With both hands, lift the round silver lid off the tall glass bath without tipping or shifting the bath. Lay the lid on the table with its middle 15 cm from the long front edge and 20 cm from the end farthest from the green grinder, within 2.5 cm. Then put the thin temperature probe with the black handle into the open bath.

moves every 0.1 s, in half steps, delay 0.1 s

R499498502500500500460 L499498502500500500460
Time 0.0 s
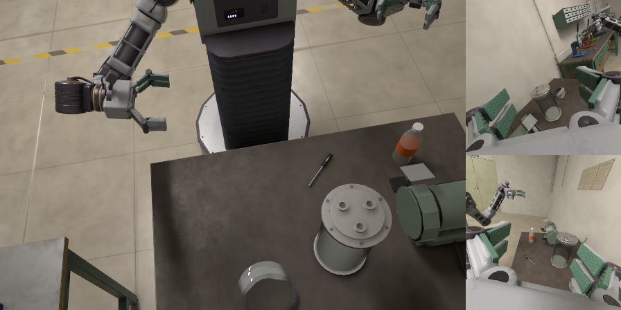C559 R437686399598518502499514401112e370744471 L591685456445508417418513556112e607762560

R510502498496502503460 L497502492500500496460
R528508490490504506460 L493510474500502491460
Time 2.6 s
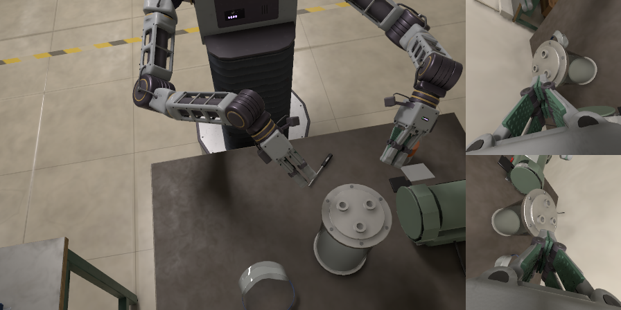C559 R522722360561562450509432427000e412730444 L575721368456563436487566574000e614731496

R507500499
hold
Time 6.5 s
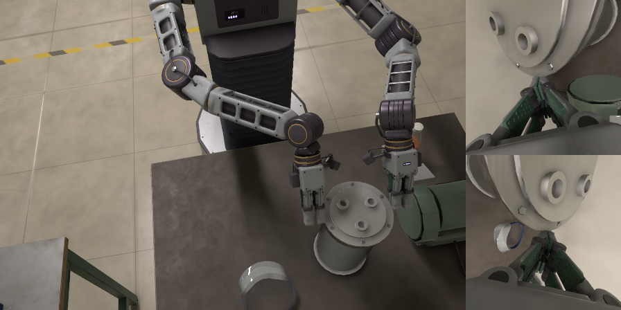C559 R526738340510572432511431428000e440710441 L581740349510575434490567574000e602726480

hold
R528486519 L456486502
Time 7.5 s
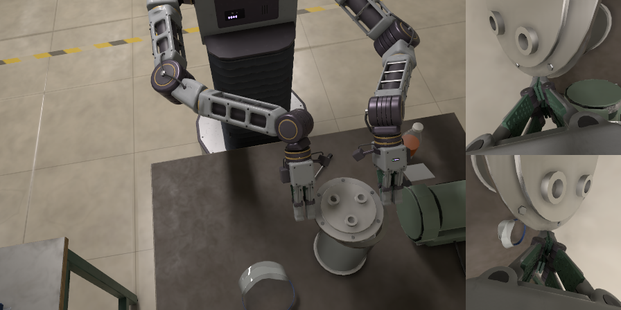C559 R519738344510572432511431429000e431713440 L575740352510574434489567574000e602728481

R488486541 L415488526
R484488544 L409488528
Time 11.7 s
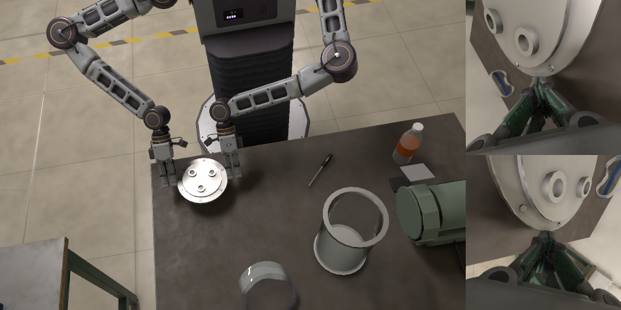C559 R413801402508572431511431429000e338716500 L469804408511574434490567574000e556727461

R545504509501490489500e507536508 L462498508
R546504510e507542513 L462498508e485498499
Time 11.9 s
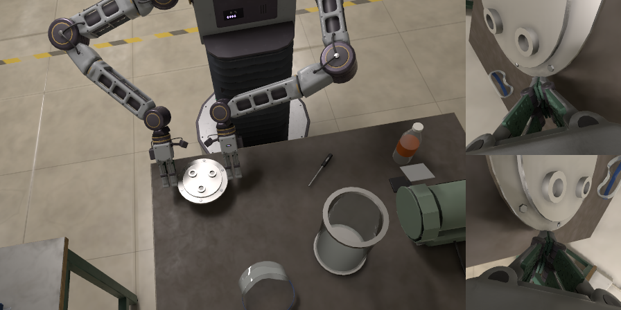C559 R413802402508572431512431429000e338718501 L469806409511574434490567574000e556727461

R543502513e506542519 L461496509e484494496
R537502515e506542523 L459496510e483496498
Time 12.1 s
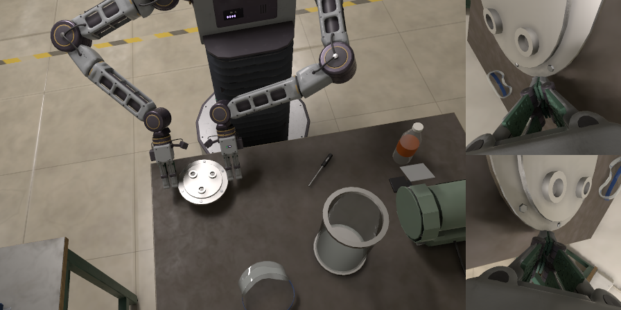C559 R413803401508572432512431429000e339721503 L469807409511575434490567574000e555727461

R538502513e509542522 L459496510e483498498
R541504512e511544519 L460496509e483498498
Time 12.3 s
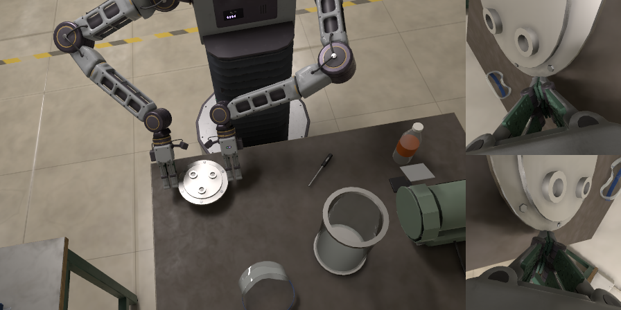C559 R413805402509573432512431428000e339725505 L469809409511574434490567574000e554727461

R541504512e512544520 L460496509e485498499
R538504513e513542522 L460496509e485498499
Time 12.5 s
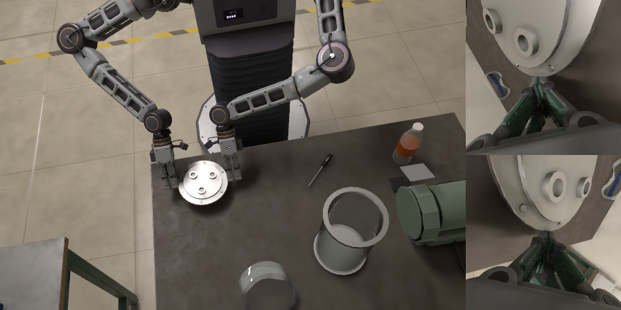C559 R412806402509573432512431428000e340729507 L468810409512574434490567574000e553727461

R537512512e520560535 L457504509
R536526514e535588554 L457520509
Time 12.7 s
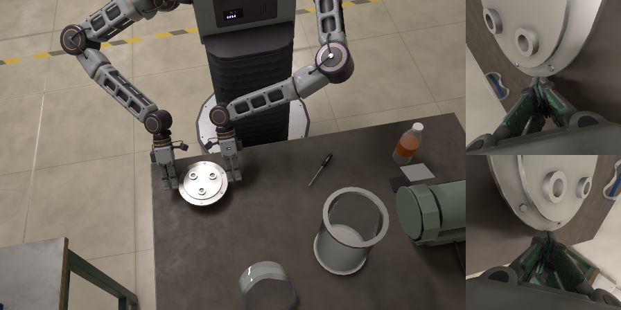C559 R412808402509573432512431428000e341732510 L468811409511574434490567574000e553726461

R535532516e546596559 L456526511
R536526514499494488500e544578550 L457518509
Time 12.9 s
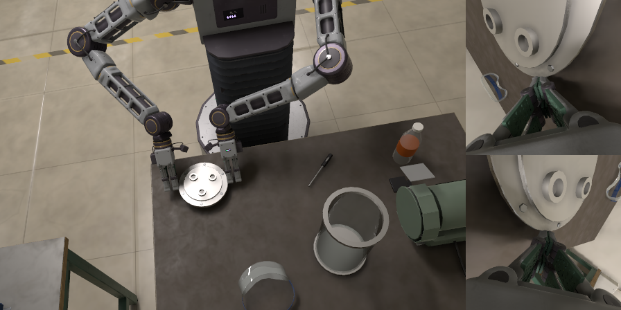C559 R412811402509573432513431428000e344741515 L468815409512574434490567574000e551728461

R537518510e539558533 L460510509
R540510509e533544524 L461502507
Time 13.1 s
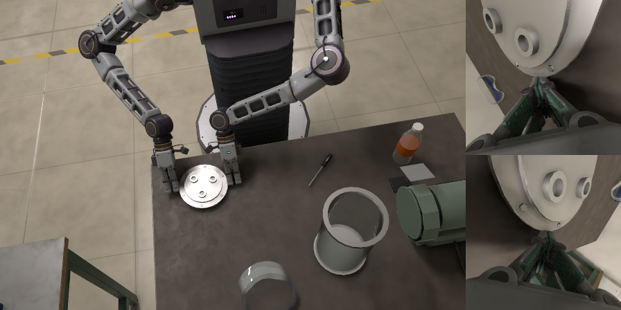C559 R411815403509573432512431428000e348749521 L467819410512574434490567574000e550730462

R540504509e522530514 L461504507
R540500509
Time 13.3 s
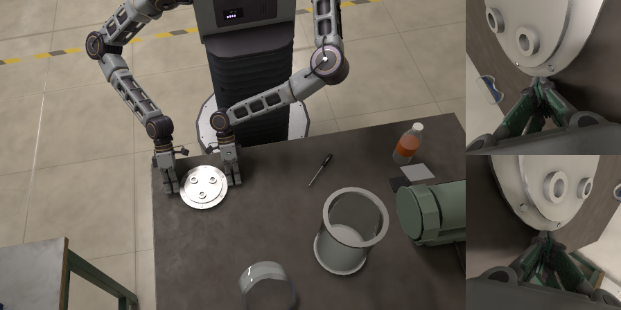C559 R411817403509573432512431428000e352753524 L467819410511574434490567573000e550731462

hold
hold
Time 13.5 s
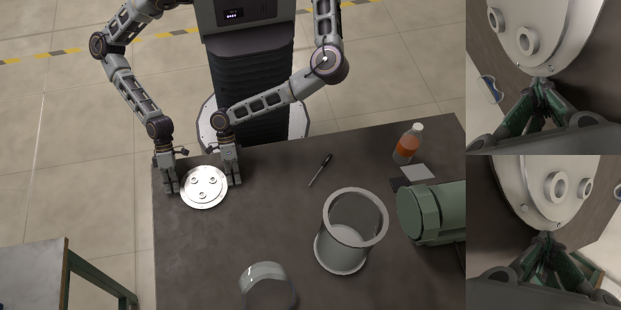C559 R411817403509572431511431429000e353755525 L467819410511574433490568573000e550731462

R530498507 L471504508
R520498506 L481504511
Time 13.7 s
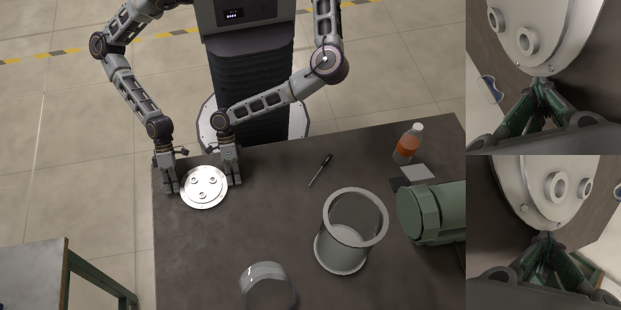C559 R411817403509572431511431429000e353755526 L467819410511574433490568573000e550731462

R507498504 L494504512
R496494503500496496500 L504500513
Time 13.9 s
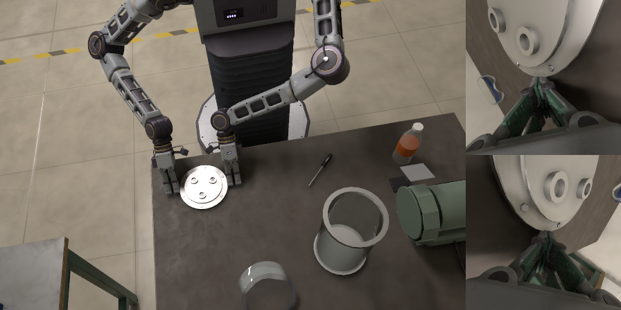C559 R411817403511572432511431429000e352754525 L467819410510573433490568573000e550731462

R489482503500500500500 L514486516
R484466505500504504519 L525468517502498505500
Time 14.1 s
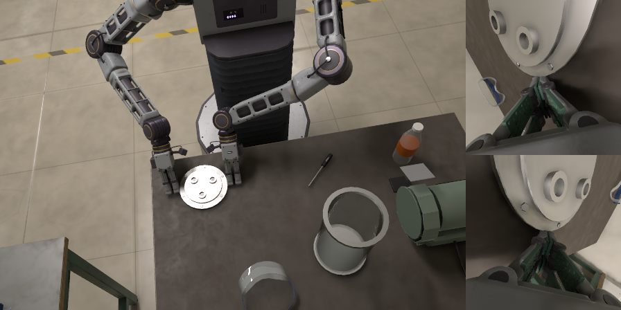C559 R410818403514572432511431429000e350752525 L467819410506574433491568573000e553730462

R482450504502506510500 L541446516501494516500
R475440501503510513540 L562442523503492524500e594466505
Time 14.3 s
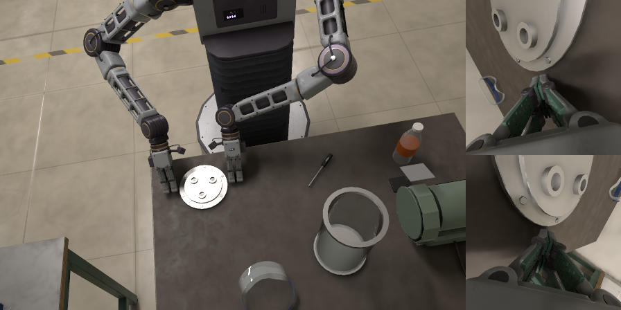C559 R409814403512572432511431429000e349750526 L470816412505574433490567573000e557729462

R471430492502514514540 L582446524503488529500e602442507
R469426486503514515540 L590452526502488530510e598418510
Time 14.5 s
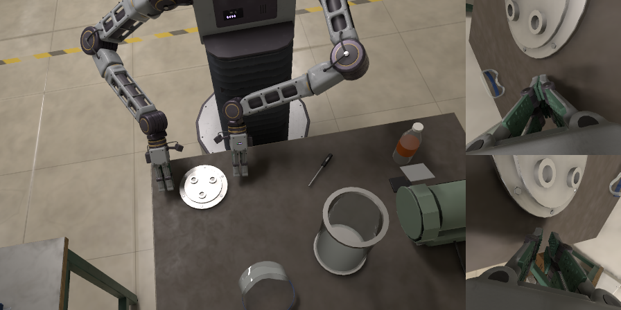C559 R406808403506573432511432428024e347748525 L476810415501575434482565574000e567725462

R472434485502512514540 L591460524503488529508e596422520
R476446485501510512540 L587464524506488528519e600450538
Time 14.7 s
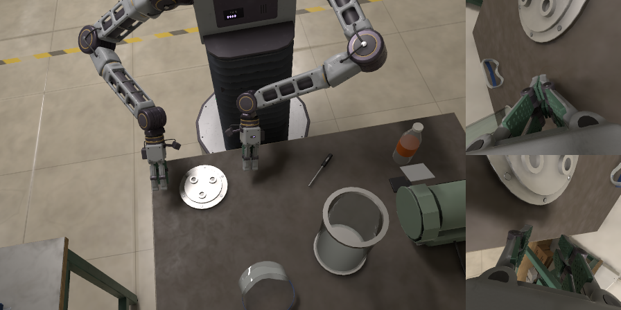C559 R403801402499574433511433426060e346746523 L486805417495575434471562573001e578716463

R481456488502508510533 L583468522506488528500e599462548
R486464493501506507500 L583470522505488525500e592470556
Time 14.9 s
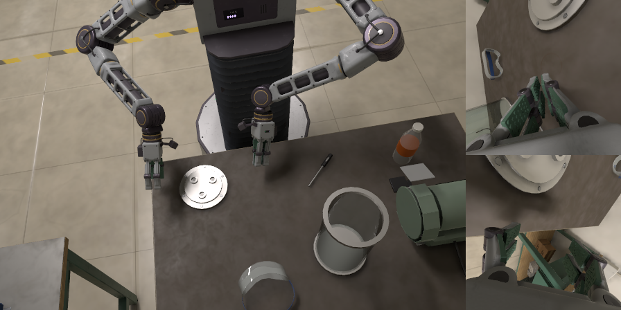C559 R400795400493574433511434426098e346745521 L495801420490575435462557573010e589710467

R491476495500504504500 L583474522506490523512e590476566
R496484498 L580480523506490523500e585474571
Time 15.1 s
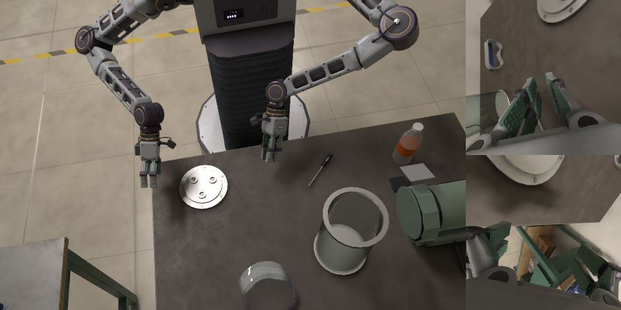C559 R398792399490574434511435425112e345744519 L504798422485575436453552572019e600707474

L579484522506490523500e582482580
L580488523506490523514e575484586
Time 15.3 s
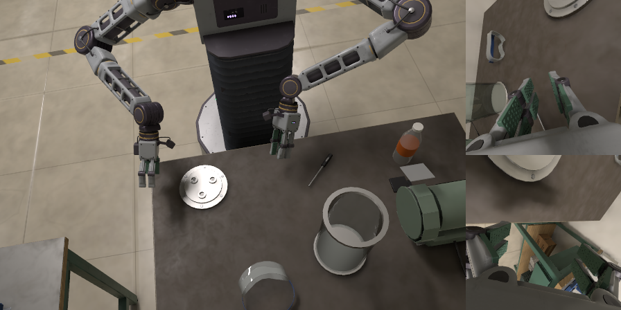C559 R398790399489574434511435425112e345743519 L513796425480575437446546571031e610704482

L583492522508490524500e570482592
L585498523508490524510e561488596
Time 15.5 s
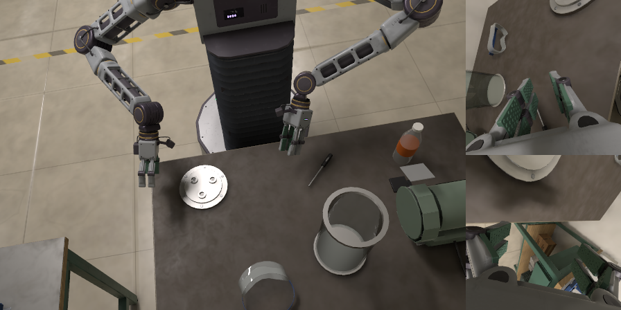C559 R398790399489574434511435425112e345743519 L522795427476574438440539570040e618702491

L587500522510490525500e555484600
L591504524510490528500e547488605
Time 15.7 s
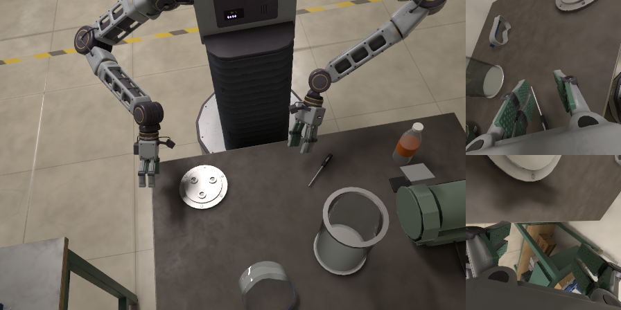C559 R398790399489574434511435425112e345743519 L528795429473574439435533569048e625701502

L591510524511490526500
L587512524511490523500
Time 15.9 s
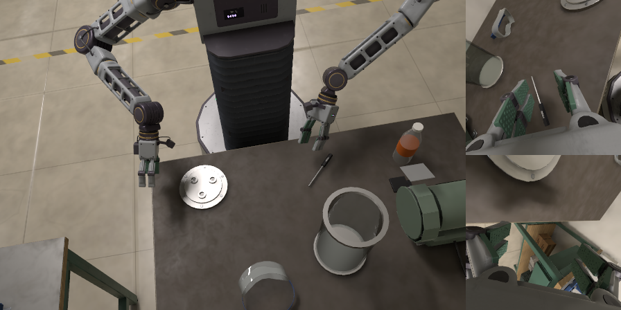C559 R398790399489574434511435425112e345743519 L541795432466573441428521567050e631699514

L575518516510492521500
Re501502498 L557540507509492518500e505510525
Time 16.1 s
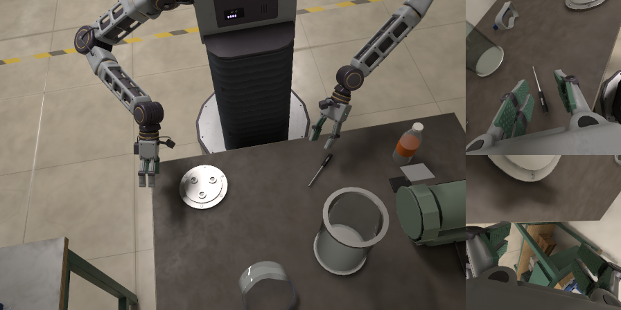C559 R398790399489574434511435425112e345743519 L548797434462572442425513565050e634699525

L537554494507494513500e497526496
L514550491504498506500
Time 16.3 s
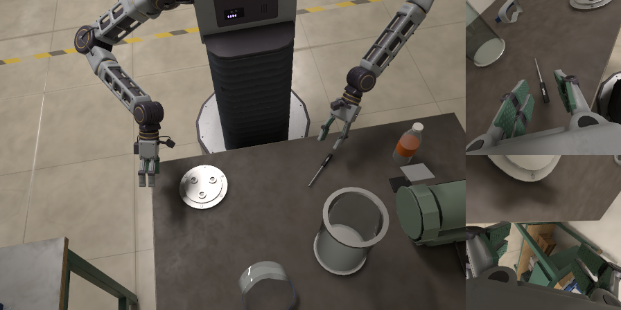C559 R398790399489574434511435425112e345743519 L557801436458571443422504563050e635700529

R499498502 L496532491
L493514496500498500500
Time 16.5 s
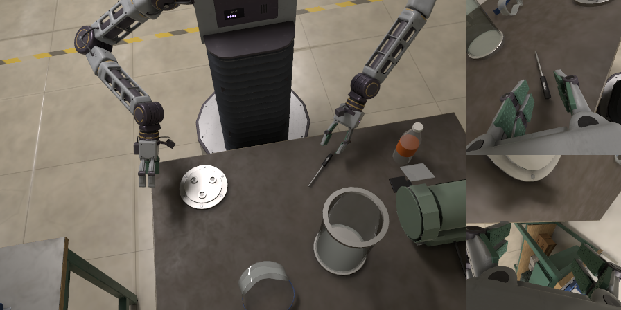C559 R398790399488574434511435425112e345744518 L559807434456571444422500562050e634703527

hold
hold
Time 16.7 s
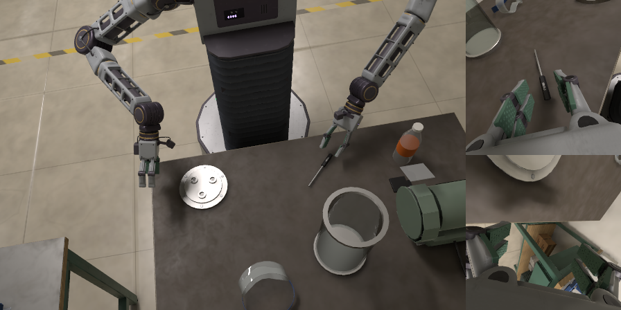C559 R398790399489574434511435425112e345743519 L558809434456571444421500562050e634706526

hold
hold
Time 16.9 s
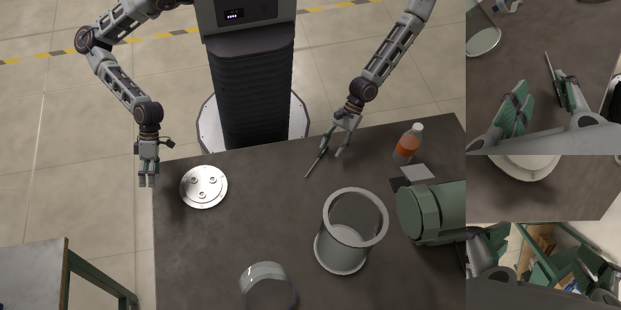C559 R398790399489574434511435425112e345743519 L558809434457571444421500561050e634706527

L498510504
L495520504500496500497
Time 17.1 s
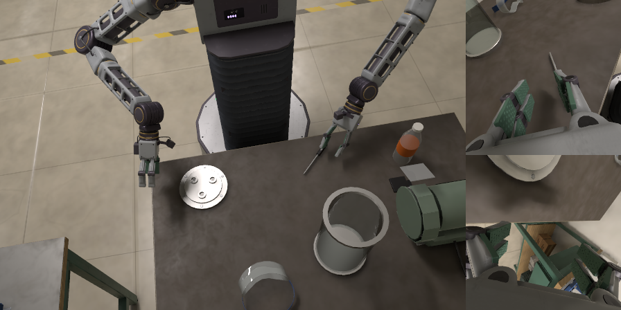C559 R398790399489574434511435425112e345743519 L558809434457571444421500561050e634706527

L494524504
L495522502500496500486
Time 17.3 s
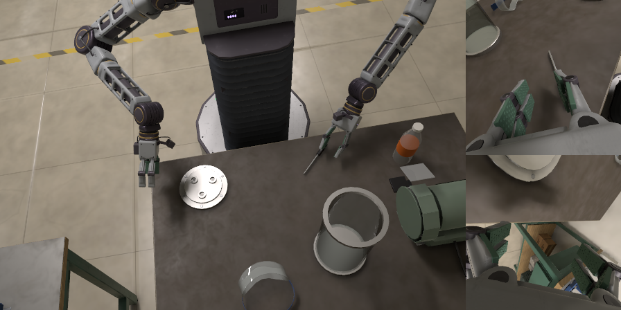C559 R398790399489574434511435425112e345743519 L558811434457571444421500561050e634708526

L496518500
L502526501501498498460
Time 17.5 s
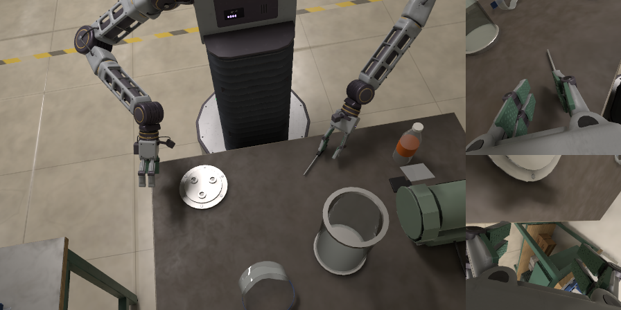C559 R398790399489574434511435425112e345743519 L556813434457570443420499560039e633711526

hold
L509526496
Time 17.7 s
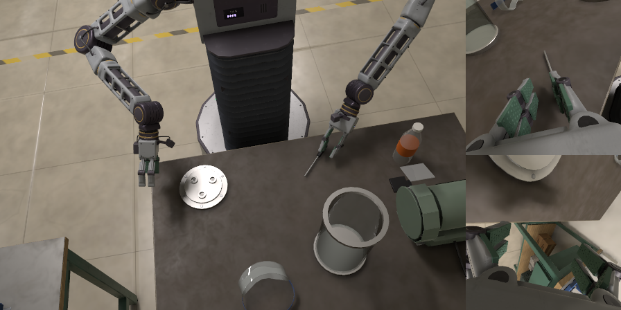C559 R397790399489574434511435425112e345743518 L555813435456570443420498560028e633711526

hold
hold
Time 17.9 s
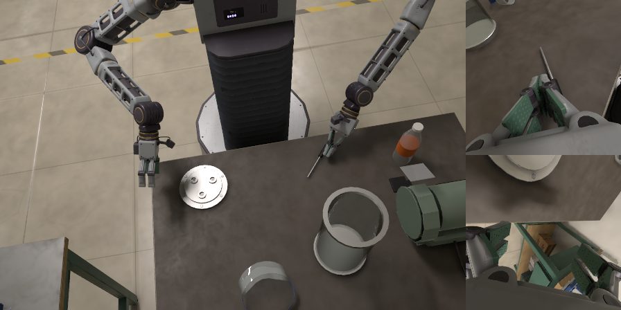C559 R398790399489574434511435425112e345744518 L556817434457571444419499559000e633713525

L501498503
hold
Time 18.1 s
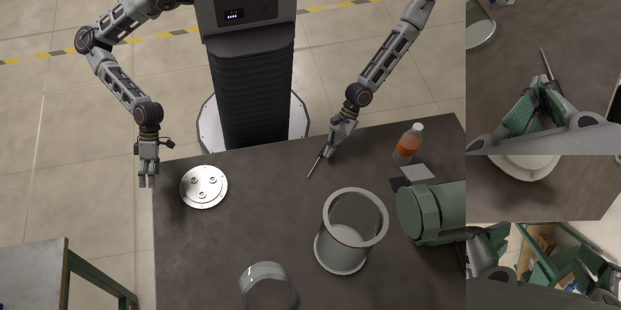C559 R398790399488574434511435425112e345743518 L556817434458571443419499559000e633713525

hold
L501484503e502500510
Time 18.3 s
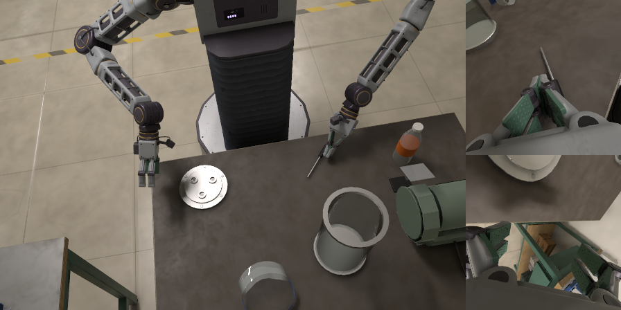C559 R398790399489574434511435425112e345743519 L556817434458571443419500559000e633713525

L501470503498500499529e504496518
L500466504494498504500e506498528
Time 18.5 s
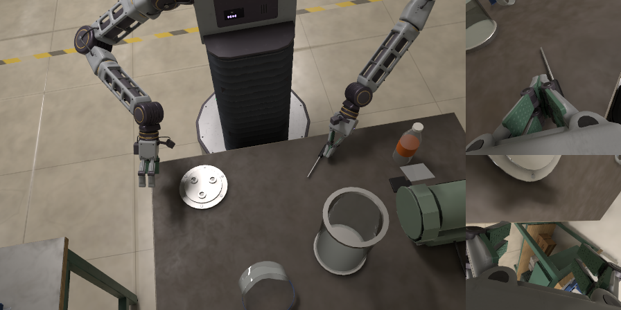C559 R398790399489574434511435425112e345743519 L556816434458571443419500559000e633713527

L497470505490498506540e505508534
L498482508493498505540e503510529
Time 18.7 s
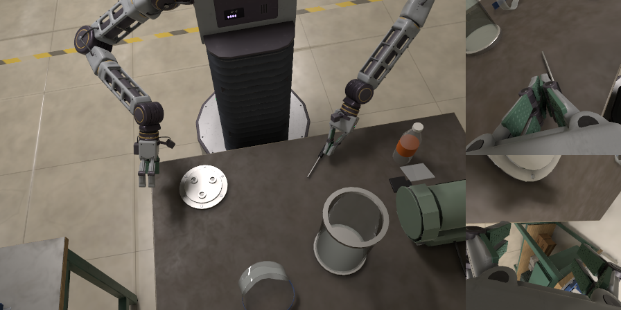C559 R398790399489574434511435425112e345743519 L556812434458569441419500558009e634713530

L498492508495500504500e500516522
L499496506495500504500e500514518
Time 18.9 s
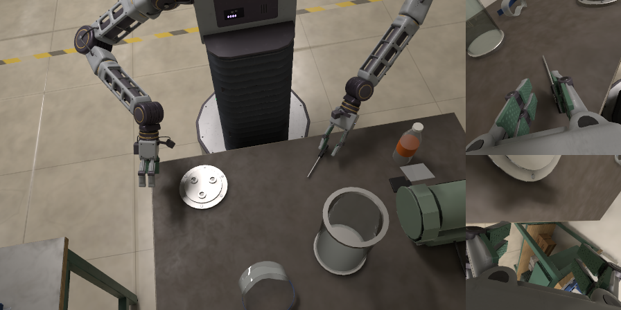C559 R398790399489574434511435425112e345743519 L556811435457567440419500558038e634714533

L500498509496498503500
L500494509495498502500
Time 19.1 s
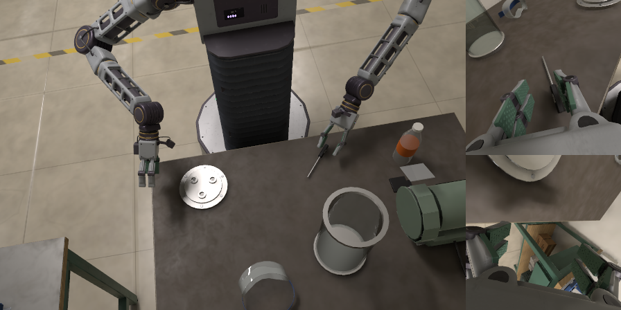C559 R398790399489574434511435425112e345743519 L556810436456565438418500558049e634716535

L502494510
L498496508496500503500
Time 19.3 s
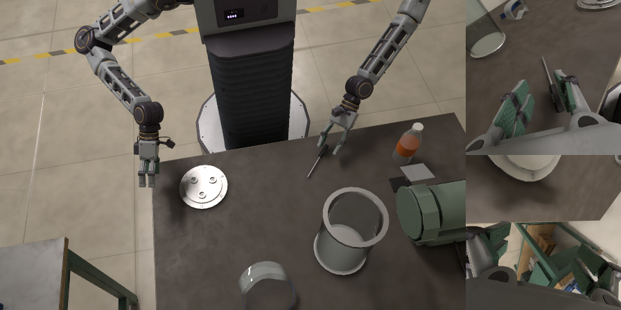C559 R398790399489574434511435425112e345743519 L556810436456564437418500557049e634716537

L495496506496500503500
L495498509496500503500
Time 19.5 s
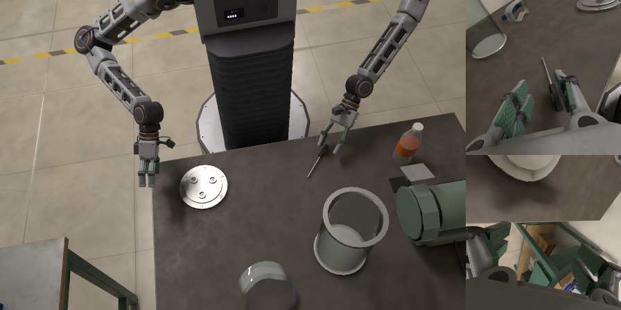C559 R398790399489574434511435425112e345743519 L556810437456563436418500557049e634717539

L498494508496498503500
L503496508496498503500
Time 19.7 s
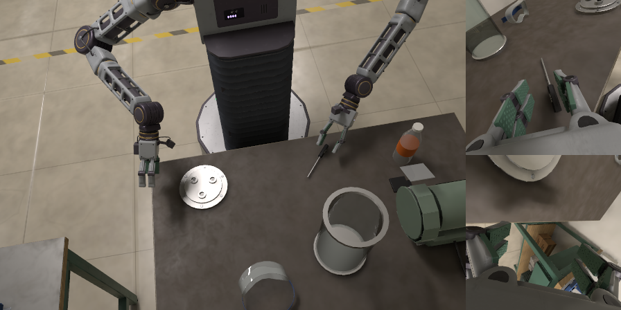C559 R398790399489574434511435425112e345743519 L555810438455562436418500557049e634719541

L504496509
L500496509496500503500
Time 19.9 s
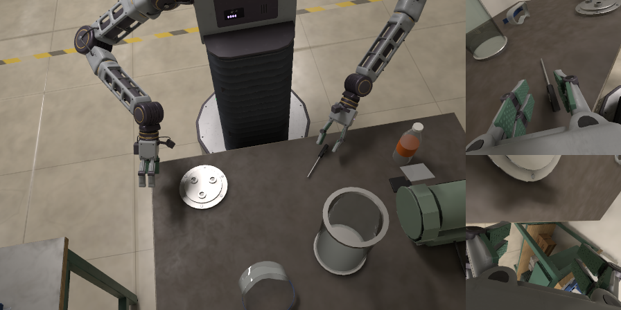C559 R398790399489574434511435425112e345743519 L555809438455561435418500557049e633720544

L496496507494500504500
L497500510496498503500
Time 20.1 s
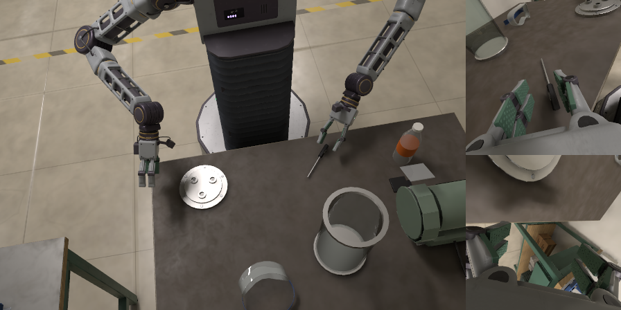C559 R398790399489574434511435425112e345743519 L556809439454560434418500557049e633721545

L502498510496498503500
L502496510495498502500
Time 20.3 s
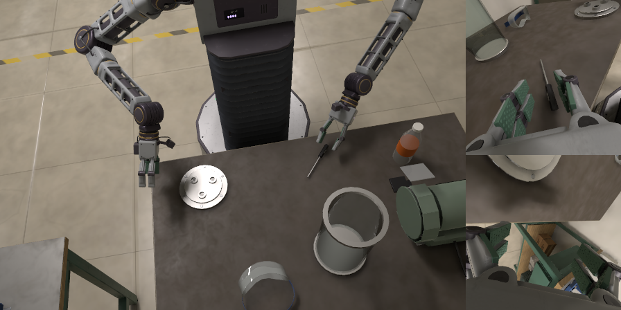C559 R398790399489574434511435425112e345743519 L556809440454558433417500556049e633723548

L499498511495498502500
L499498511496498503500
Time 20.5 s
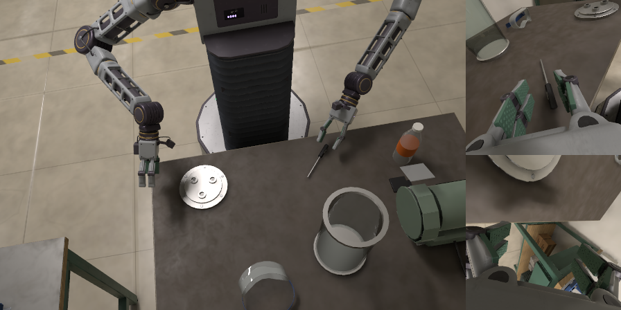C559 R398790399489574434511435425112e345743519 L556809441454557432417500556049e632724551

L500498509495498504500
L500498509
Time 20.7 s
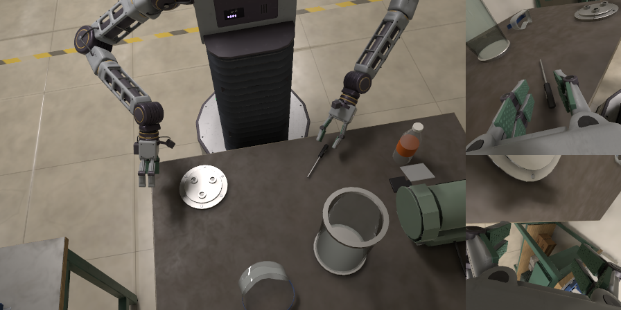C559 R398790399489574434511435425112e345743519 L556809442454555431417500555049e631726554

L501506512495498502500
L499516511491498504494
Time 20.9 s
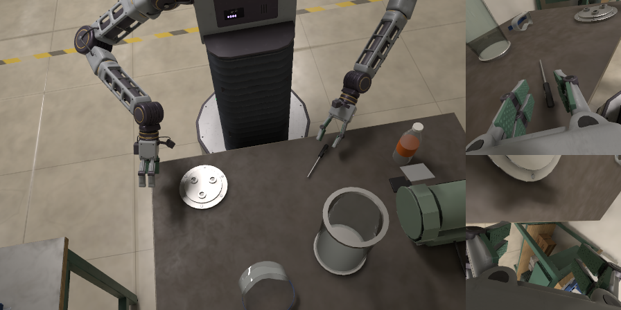C559 R398790399489574434511435425112e345743518 L556810443454554430416500555049e630728556

L497524510
L499522502497498501488
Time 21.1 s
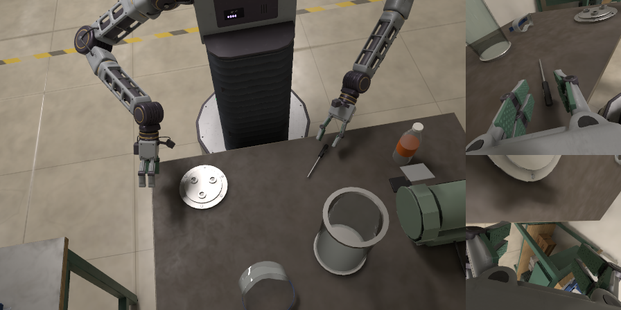C559 R398790399489574434511435425112e345743518 L556812444453551428416500554049e628731560

L498518499
L498516499500500500500
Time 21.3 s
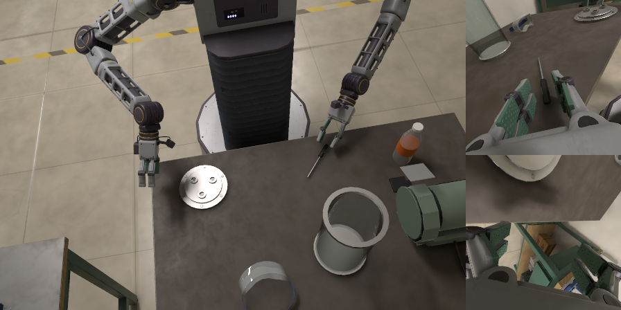C559 R398790399489574434511435425112e345743519 L555814444453550427416500554037e627735561

L498508499
hold
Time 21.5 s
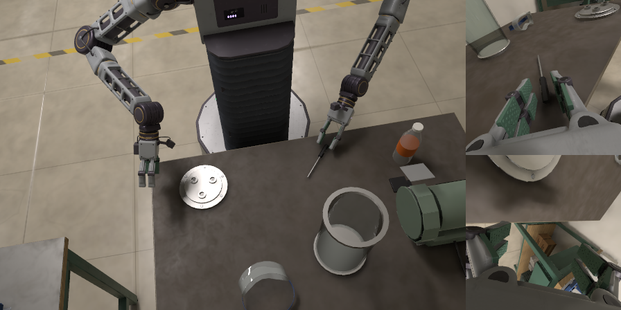C559 R398790399489574434511435425112e345743518 L555816444453550427416500554037e626736561

hold
L501498503500500500462
